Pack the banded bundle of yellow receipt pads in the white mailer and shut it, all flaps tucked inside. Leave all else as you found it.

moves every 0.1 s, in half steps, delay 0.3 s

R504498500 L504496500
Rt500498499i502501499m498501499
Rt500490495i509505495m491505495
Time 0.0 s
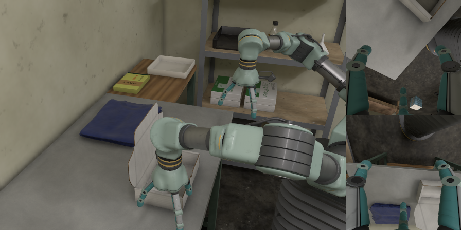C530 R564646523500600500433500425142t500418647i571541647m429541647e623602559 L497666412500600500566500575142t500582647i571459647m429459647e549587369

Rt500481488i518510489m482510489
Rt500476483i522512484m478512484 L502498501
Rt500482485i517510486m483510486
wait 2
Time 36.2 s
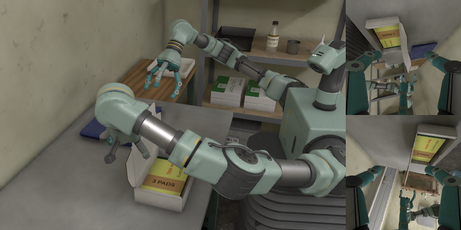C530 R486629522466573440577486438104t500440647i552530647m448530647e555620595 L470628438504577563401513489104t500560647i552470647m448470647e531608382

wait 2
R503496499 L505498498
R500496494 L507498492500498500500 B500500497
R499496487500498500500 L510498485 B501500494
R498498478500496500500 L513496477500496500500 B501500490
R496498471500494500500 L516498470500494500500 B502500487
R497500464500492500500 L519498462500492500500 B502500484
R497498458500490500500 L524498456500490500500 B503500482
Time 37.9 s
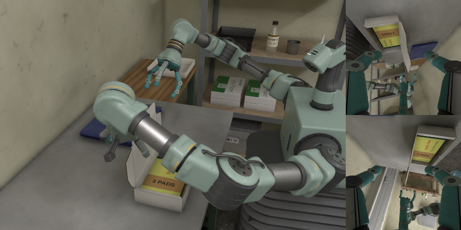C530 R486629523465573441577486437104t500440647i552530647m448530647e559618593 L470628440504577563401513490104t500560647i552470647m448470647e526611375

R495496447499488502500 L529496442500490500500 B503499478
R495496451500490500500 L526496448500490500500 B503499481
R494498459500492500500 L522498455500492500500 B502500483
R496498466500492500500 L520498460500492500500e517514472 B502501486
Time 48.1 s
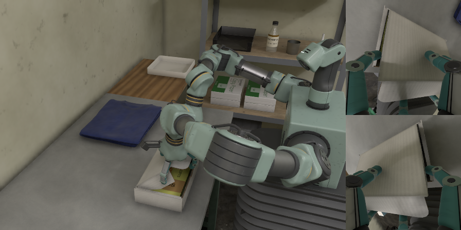C530 R509669491480594474589529535104t500440647i552530647m448529647e547617571 L499669460496594533444471578104t500560647i552470647m448470647e528596377

R547496518488518459500i497499500 L533498465488482459500e492510499
R534506517487514456500t500503500i502501500 L522506472487486456500i502499500e477514515
R518512515487510456500i504501500 L510512480487490456500i504499500
R502520511490504466500 L495520490490496466500t500497500i505499500
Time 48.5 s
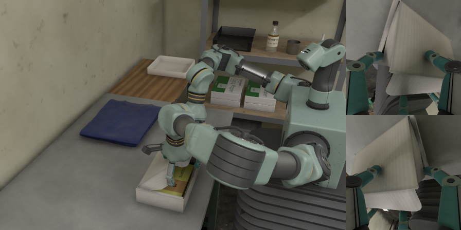C530 R515667492490595471595518527102t500438647i548529647m448529647e548619575 L504667455508595530435482573102t500561647i547471647m448470647e529597375

R489524511t500503500 L485524499
R482530512502500501500 L481528504499500502500m501500500
R478536513508502518500i501500500m504496500 L476534506503500520500t500497501
R472540513512502530500t500504500i499499500m502496500 L471540508507498533500m505505501
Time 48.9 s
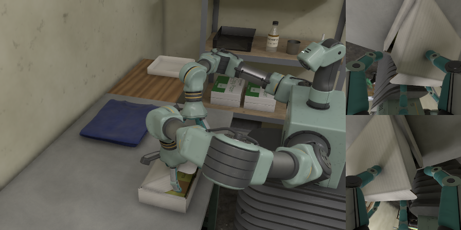C530 R518669494509593464598499521106t500439646i551530647m446532647e547624576 L506669452527593525429501570106t500562646i551471647m446469646e525599378

R470542512512502537500t500508501i493496500m507493501 L469542509509498538500t500496501i499500500m503505501
R467542513510500534500t500514500i486492499m514489501 L466542510510498536500t500491500i492504500m510508501
R467540513510500530500t500520500i479488498m523484501 L466540510507500531500t500484500i484509499m518512501
R474536511508500523500t500518500i485491499m520486501 L473536509504500523500t500477499i475514497m528518499
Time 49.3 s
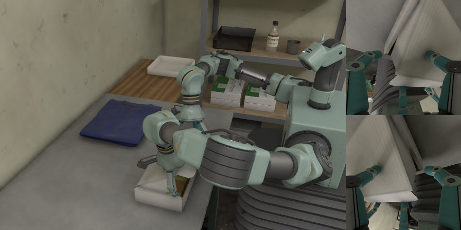C530 R515674495500595467597508521109t500439646i551529647m443535646e547625577 L502674452518594528429493570109t500562646i552470647m444466646e526600377

R484534509506502513500t500512500i497498500m513489501 L481532505502498516500t500480499i483510498m524517499
R495530507t500509500i507504501m507491500 L494528500500498506500t500486500i497502500m515513500
R505526504500502494500t500507500i511506501m504493500 L503526497497498497500t500491501i509495502m509512501
R512526502499500487500t500505501i512507502m502494501 L513524494494500487500t500493501i512493502m505511501
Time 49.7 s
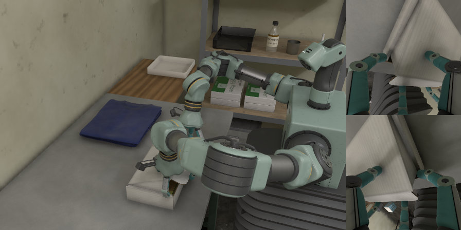C530 R510679497483594472595524522091t500441646i533519646m448535647e548626577 L497679454501595533432477570091t500559646i534480646m448465647e526602375

R517530500496500481500t500505501i513508502m501495500 L517528494492500482500t500494501i514491502m502509501
R520536499495500481500t500504501i514510503m501496500 L520534493493500480500t500495500i515489502m503506500
R522540498496500483500i514513503m501496500 L522538493494500483500t500495500i515486502m503505500
R520542497495502485500i515516504 L521540495495500485500t500496500i516484503m503505500
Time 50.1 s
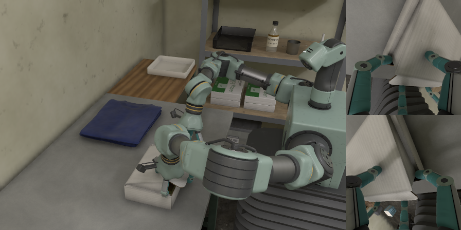C530 R510681497482595473595524522093t500439646i534516644m445535647e547627577 L497681454500594533432476569091t500560646i533485645m447465647e525603375

R519542496t500505501m502496501 L520540497i516481505m503505501
R515540495i515520506m502497500 Lt500495501m502505501
Rm502497500 L516534498t500495501i516478507
R510530495i515523507 L514528497i516477507m502504500
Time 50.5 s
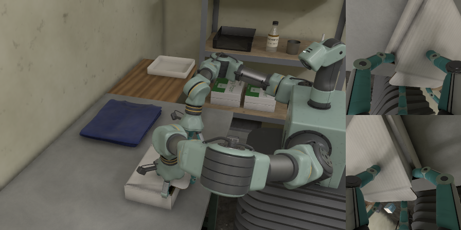C530 R512683497487595472596519522095t500437646i535508640m443535647e547628577 L499683453504595530431481570093t500563646i534492641m444465646e524603376

R513520494t500506500i517521507m501498500 L517518496502498488500t500495501i518479507e495522492
R518502498495502492500t500500502i521524508m498500501 L519498490502496488500t500501502i522476508m498501501e505518482
R526478506492506493500t500493502i529529508m491504501 L522476481505492487500t500509502i530471508m490497501e519512469
R540452520490514494500t500486501i533533507m487506500 L525450463507486488500t500516501i535466506m485494500e539510449
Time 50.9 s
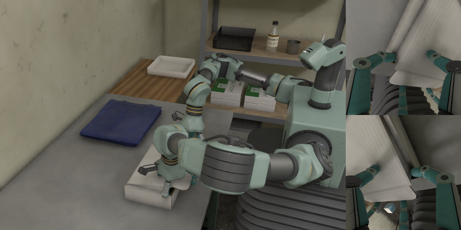C530 R513683497488595472596519522095t500436646i535505640m443534646e547628577 L499683453504596529431482571094t500564646i535494640m444465647e525602376

R550430537489522496500t500486500i535536503 L526428444510478491500t500516499i535466502m487494499e559510431
R553404551485528501500t500489499i518518497 L520404433513472494500i519481496m493496499
R559394559487532501500t500493499i506507498m498501500 L521394424513468494500t500504499i506493498
R559396564487534501500 L519396424511468494500i501498499
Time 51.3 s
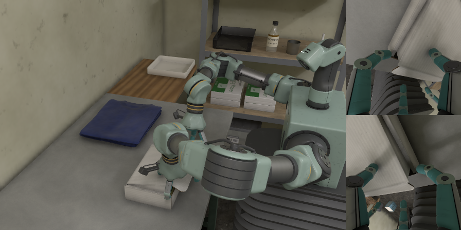C530 R516680498490595470597516517131t500426648i561531649m433539647e550626581 L502679450508595530427484567132t500576648i561469650m433461647e530604369

R554404560487532501500t500500499i499500500 L517404427511468494500
R543422549489526500500 L513420439508474495500i499501500
R533442536492518499500t500501500 L509440454506480496500
R521464523496512500500 L506464472
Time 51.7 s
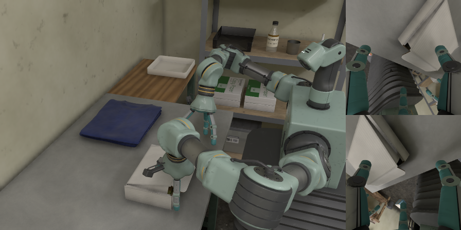C530 R525664506484593466598517499142t500416647i572542647m429541647e561620592 L504664438505592538417482553142t500582646i572459646m429459646e543607356

hold
L503492497
R502498501500500500500
hold
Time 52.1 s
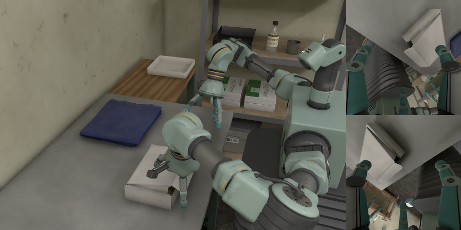C530 R529655512480591464598517488142t500418647i571541647m429541647e567617597 L505655431502591542411483543142t500582646i571459646m429459646e548610352

hold
R504498501
R504498501
L503498503
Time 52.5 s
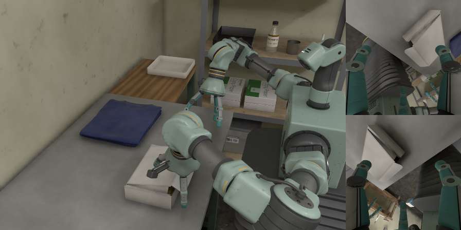C530 R529654512479591464598517488142t500418647i571541647m429541647e567617597 L505654431502591542411483543142t500582646i571459646m429459646e548610352

hold
hold
hold
R488502498t500505500i496498500m503498500 L502502507499502502500t500495500i496502500m504502500
R472506496501498503500t500512500i490494500m510494500 L499508513500504504500t500487500i489506500m511506500
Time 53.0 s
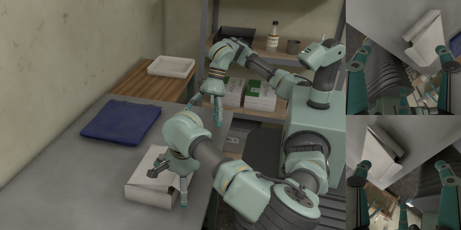C530 R529654512479591464598517488142t500418647i571541647m429541647e567617597 L505654431502591541411483543142t500582646i571459646m429459646e548609352

R439516491504498506500i490494500m510494500 L497516520499508508500i489506500
R413522488505496508500t500510500i491494500m509495500 L494522526498510510500t500490500i490506500m510506500
R391528483507496509500t500507500i491494500m509495500 L495528530496512511500t500494500i490506500m510506500
R379532481506496511500t500506500i492495500m508495500 L494530532496512511500t500495500i496502500m504502500
R374534481508496512500t500505500i496498500m503498500 L495530535498514512500t500495500i496502500m504502500
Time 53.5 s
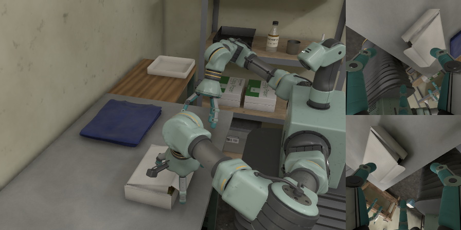C530 R522656511478591465598519489123t500430647i560535647m440535647e563618594 L504656433501591541413480546122t500569647i560466647m440465647e547609353

R372534481508496514500t500506500i497499500m503498500 L495530535498514512500t500496500i499500500m500501500
R372532481508496514500t500501500i492496500m507496500 L495528535498514512500t500496501i486508500m513508500
R371532478506496513500t500498500i499499500m502499500 L496528533498512512500t500501500i498501500m502502500
R371534480506496511500t500499500i498499500m501500500 L496530533498512512500t500497500i495503500m505502500e472496523
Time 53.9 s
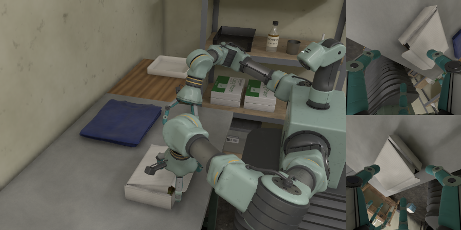C530 R502662508474591468597525493108t500437647i553531647m446531647e555620585 L503662438498592539418476552110t500563647i554469647m445468647e543606356

R371534480508496512500t500512500i488493500m513493500 L494530532498514512500t500498500i505497500m496497500e469498525
R371534480508496514500t500503500i502501500m499501500 L493530534498514512500t500498500
R373534479508496514500 L493528534498514512500
R381536480506496513500t500496499 L495530535498514512500
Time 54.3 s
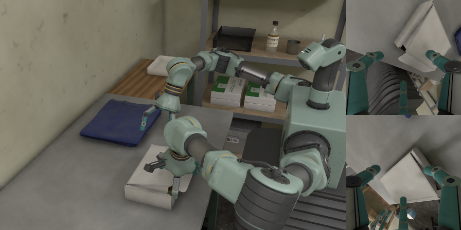C530 R481667505470591470595530496100t500439647i548528647m451528647e546623574 L502667443495592538423472558100t500560647i549472647m451471647e540605360

R395540479506496511500m496502499 L496530533497514514500
R421550476 L496530533497512514500
R446558473504498506500 L494530532498512512500
R473562475 L494528528498510510500
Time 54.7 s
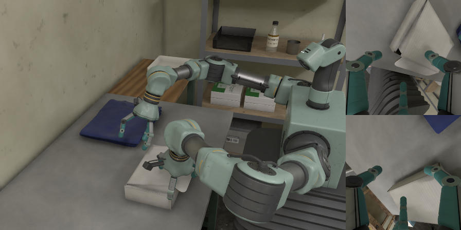C530 R461673502465590473593536500103t500440647i551530647m449530647e539627559 L500672448493593537430469564104t500560647i552470647m448470647e535604364

R490560475 L493528523498508506500
R505548481 L490528515
R513534484 L489528511499502504500
R516520491 L486528508502500507500
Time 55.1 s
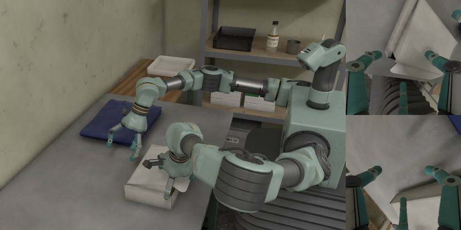C530 R454683498464590474593538502104t500440646i552530647m448530647e536633551 L499677452489593536436466569104t500560647i552470647m448470647e531603368

R515510495 L485526505503500514500
L485522505504500517500
L483516506504500517500
L482504508
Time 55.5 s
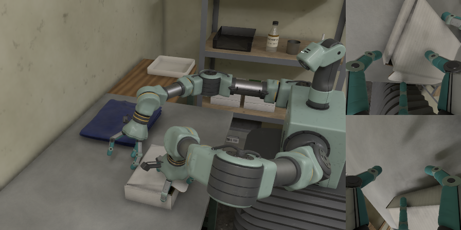C530 R456688495463590475592538501104t500440646i552530647m448530647e536636551 L496682454487592537438464569104t500560647i552470647m448470647e529604370

L479494509501500503500
R504498501 L477482508500500496500m501501500
Rm499501500 L477476508497500490500
L480472507496500488500m503503500
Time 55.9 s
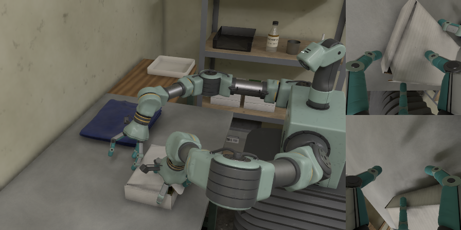C530 R456688495463590475592538501103t500440646i552530647m448529647e536636551 L493684455481590538440458569106t500560647i552470647m446468647e528605371

Rm499502500 L482472508495500485500m504504500
L484474509495500485500
L486478508496500488500m504504500
Lm504504500
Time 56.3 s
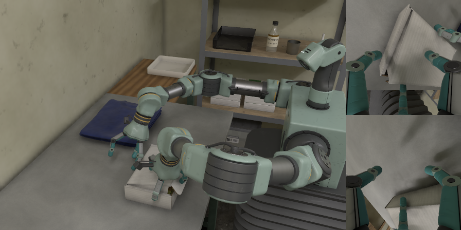C530 R456688495463590474592538501103t500440646i552530647m448529647e536636551 L490680456487592537438463569106t500560647i552470647m446468646e526603374

Lm504505500
hold
Rm500502500 Lm504505501
Rm500503500
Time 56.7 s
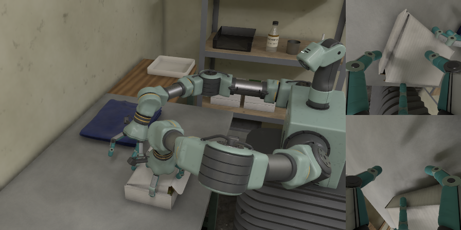C530 R456688495464590474592538501103t500440646i552530647m448529647e536636551 L488678456492593535436468570105t500560647i552470647m447469646e525601376

Lm505505501
hold
Rm499503500
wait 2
L513494499502498507500m505505501
Rm499503499 L526492493505498515500
L543498489508498524500m505505501
L554508482508498529500
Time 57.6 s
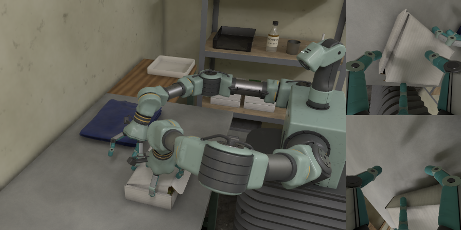C530 R456688495463590474592538501103t500440646i552530647m448530647e536636551 L488678456492593535436468570105t500560647i552470647m447470646e525601376

L560520483509500531500m500499500e535528447
L560530484509500533500m497496500
L547540490509500531500
L531540497510500530500
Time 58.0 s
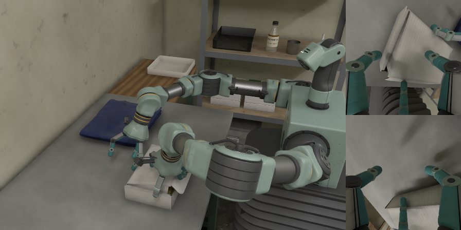C530 R456688495464590474593538501103t500440646i552530647m448530646e536636551 L493678454481590538440458568100t500560647i552470647m452474647e531602369

L509532504508500523500m498499499
Rm499504500 L493518508
L482502508
L480488507500500500500
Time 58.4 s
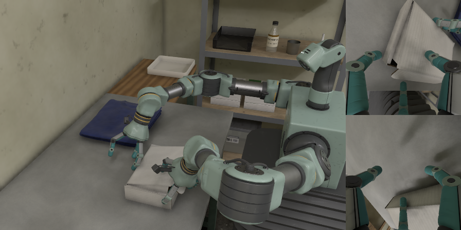C530 R456688495463590474592538501103t500440646i552530647m448530646e536636551 L500684453466584543448445566103t500560647i552470647m449471647e533610363

L483476506497500497500
L487468506498500493500
L490464505497500490500
L490464505498500489500
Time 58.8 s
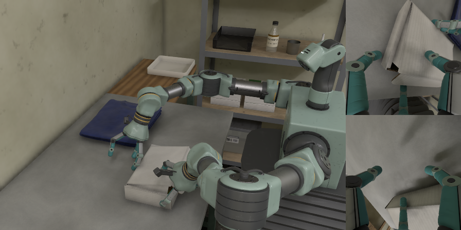C530 R456688495464590474593538501104t500440646i552530647m448530647e536636551 L497685454463582544450443565104t500560647i552470647m448470646e532610364

L488466504495500485500
L484470507494502483500
L481478510495500481500
L479490511494500483500
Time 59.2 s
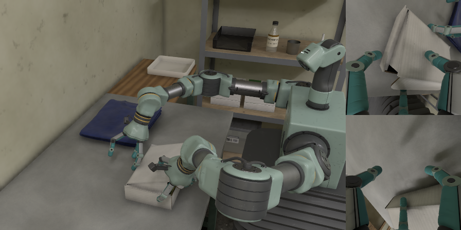C530 R456688495464590474592538501104t500440646i552530647m448530647e536636551 L495680454467584543447446566104t500560647i552470647m448470646e533605366

L479500509497500486500
L482506508497500490500
Lm501501501
Lm502501501
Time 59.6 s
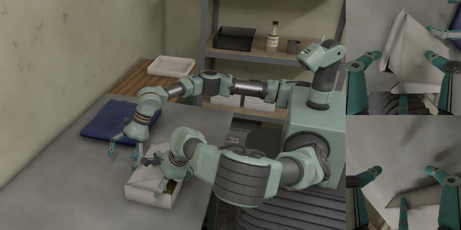C530 R456688495463590474592538501104t500440646i552530647m448530647e536636551 L492678455476588540443454568105t500560647i552470647m447469646e530601371

L501500503
Lm503502501
hold
Lm503503501
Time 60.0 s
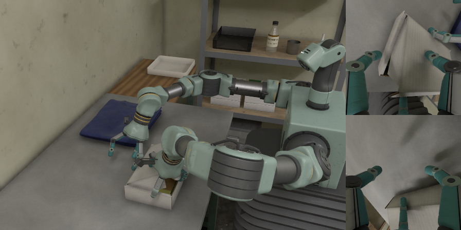C530 R456688495464590474593538501104t500440646i552530647m448530647e536636551 L490679456479589540441456568105t500560647i552470647m446469646e529601372

hold
Lm503503500
hold
hold
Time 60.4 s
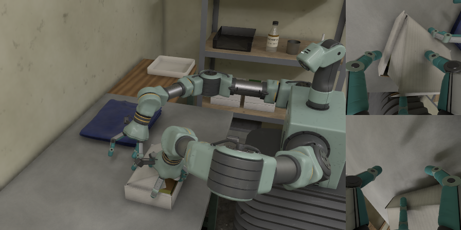C530 R456688495464590474593538501104t500440646i552530647m448530647e536636551 L490679456479589540441456568105t500560647i552470647m447469647e529601372

L507494498
L514492497499500502500
L524488494498500499500
L531484493498500495500
L528478494496500488500m499500500
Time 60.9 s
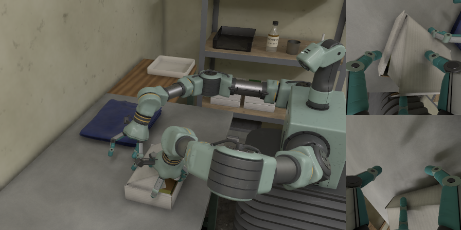C530 R456688495464590474593538501104t500440646i552530647m448530647e536636551 L490679456479589540441456568103t500560647i552470647m449471647e529601372

L526476495495500481500m498499500
L519478496492500476500
L513482501492500476500
L508486501
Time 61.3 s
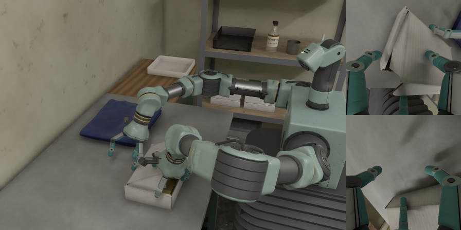C530 R456688495464590474593538501104t500440646i552530647m448530647e536636551 L494677454482590538440459568103t500560647i552470647m450472647e531600371

Lm500499500
Rm499503500
hold
hold
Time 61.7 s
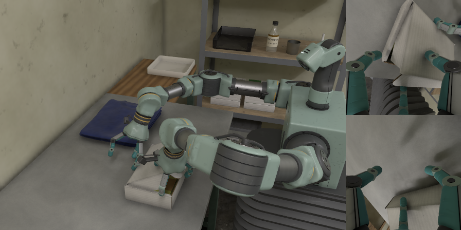C530 R456688495464590474593538501104t500440646i552530647m448530647e536636551 L496674454492593535436468570104t500560647i552470647m448471647e530598373

L499500502497500492500
L497502503496500488500
L494508504
Rm499502500 L492512505
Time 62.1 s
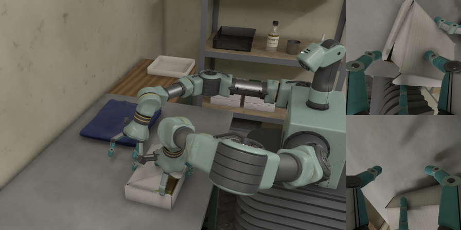C530 R456688495464590474593538501104t500440646i552530647m448530647e536636551 L496674454493594535435469570104t500560647i552470647m448470647e530598373

L486516508501500503500
L482520508503500510500
L477520508t500499500
L475520510502500507500
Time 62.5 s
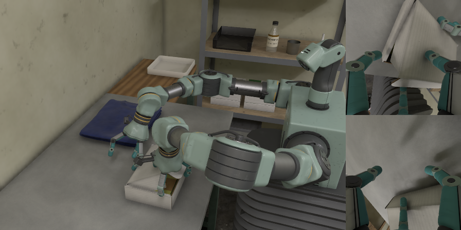C530 R456688495464590474593538501104t500440646i552530647m448530647e536636551 L494676455498594534434473570104t500561647i552470647m448470647e528599375

Rm499502499 L473518509
L470516510498500499500t500498500m501502500
L472514511497500497500t500497500m502504501
L477512510497500492500t500494500i496502500m505505501
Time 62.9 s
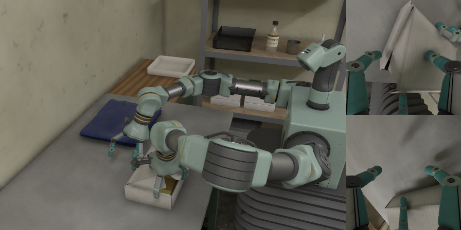C530 R456688495463590474592538501104t500440646i552530647m448530647e536636551 L490679456494593535435469570107t500562647i552470647m446467646e526600377

L484510507t500490500i490506500m512509501
Lt500484500i483510499m519513500
Lt500483500i483510499m520515500
L501506498497498497500t500489501i493504500m510509501
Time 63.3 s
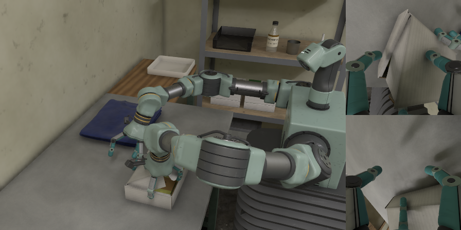C530 R456688495463590474592538501103t500440646i552530647m448530646e536636551 L486680457495594535435470570104t500560646i549472647m447466646e523601380

Rm499503500 Lt500493501i503499501m499503501
Lt500495501i506498500m493499500
Lt500497501i507496500m493499499
Lt500498501i507496500
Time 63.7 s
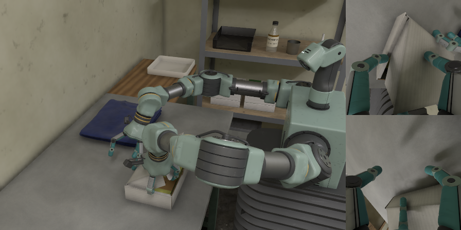C530 R456688495463589474592538501104t500440646i552530647m448530646e536636551 L486680458494593536436469570087t500558646i539477647m456473648e523601379

Li506496500m497502500
Lt500498500i505497500
Lm499502500
L507502498497498501500t500499500i500500499m500501500
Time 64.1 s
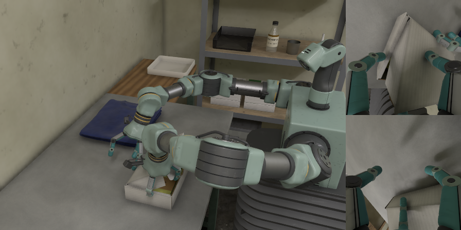C530 R456688495464590474592538501104t500440646i552530647m448530647e536636551 L486681457495593536435470570101t500560646i546473647m448469646e523601379

L512496496500498511500t500499500i498501500m501500500
L523490492504498523500t500501500i499501500m500499500
L537482488507498531500t500502500i501499500m499499500
L551472485507500531500t500503500i503498500m497499500
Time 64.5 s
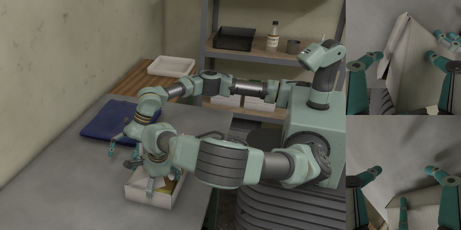C530 R456688495464590474593538501104t500440646i552530647m448530647e536636551 L486681457494593535436469570104t500562646i548472647m447468646e524601379

L559466486507500522500i503498500m497499500
Rm499502500 L554466489502500505500i505497500m499500500
L540468490496500488500t500499500m501502500
L524472494491500473500t500498501m502502500
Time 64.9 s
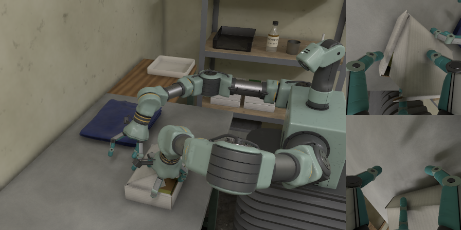C530 R456688495464590474593538501104t500440646i552530647m448530647e536636551 L492678455479590539441457568109t500565646i550471647m445467646e531599372

L513474499487502461500
L506478502487502456500
L499482504486502452500t500499500
L492488505486500452500i501500500
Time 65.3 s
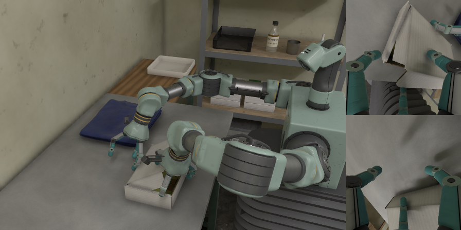C530 R456688495464590474592538501104t500440646i552530647m448530647e536636551 L497673453488592536437465569110t500564647i553469647m446468646e533596372

L486492508486500452500
L479500511487500456500t500498500
L473508513490500464500
L472516513494500483500
